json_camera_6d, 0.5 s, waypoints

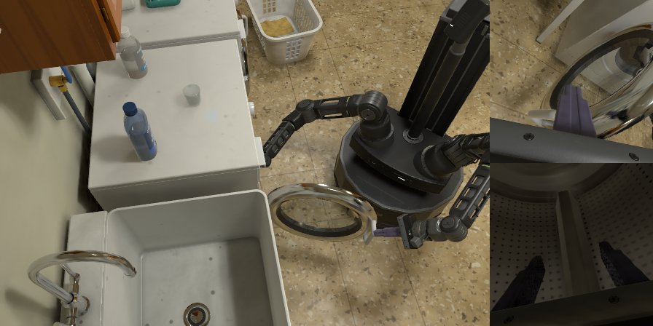R -129 -71 1751, -79 -23 -56, 14 84 -53, 75. L 477 250 1504, -67 17 73, -23 -97 2, 0. Camera 2002, -4 -53 -85
{"right": {"position": [-0.129, -0.071, 1.751], "rotation": [-0.593, 0.499, 0.632, 0.138, 0.836, -0.531], "gripper": 0.075}, "left": {"position": [0.477, 0.250, 1.504], "rotation": [-0.711, 0.151, -0.687, -0.226, -0.974, 0.021], "gripper": 0.000}}

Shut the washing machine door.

{"right": {"position": [-0.030, -0.061, 1.791], "rotation": [-0.491, 0.523, 0.697, 0.138, 0.836, -0.531], "gripper": 0.110}, "left": {"position": [0.422, 0.228, 1.516], "rotation": [-0.675, 0.118, -0.728, -0.149, -0.989, -0.022], "gripper": 0.000}}
